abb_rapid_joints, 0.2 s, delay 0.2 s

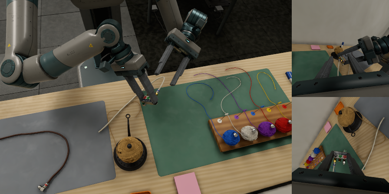R joints 68 14 -66 112 43 -90 -47, 641 85 915, 55 35 -76, -56 -52 -64, 54. L joints 19 20 3 134 -123 76 19, 600 159 967, 71 -67 -24, -51 -72 47, 60. Torso joints 609. Base. Camera 941 -34 1519, -45 16 -88, 27 96 4
T_ROB_R: MoveAbsJ [68.4,14.1,-65.6,112.5,42.6,-90.3,-47.2], vmax, fine, tool0;
T_ROB_R: g_MoveTo 53.8;
T_ROB_L: MoveAbsJ [18.8,19.9,3.4,134.3,-122.7,75.5,18.6], vmax, fine, tool0;
T_ROB_L: g_MoveTo 59.6;
Set_torso [608.6];
Set_base [0.0,0.0,0.0];

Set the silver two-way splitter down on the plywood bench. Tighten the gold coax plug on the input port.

T_ROB_R: MoveAbsJ [71.7,5.6,-68.2,98.4,50.1,-99.8,-46.6], vmax, fine, tool0;
T_ROB_R: g_MoveTo 44.0;
T_ROB_L: MoveAbsJ [27.7,27.1,2.5,139.1,-118.4,89.8,27.8], vmax, fine, tool0;
Set_base [0.0,0.1,0.0];
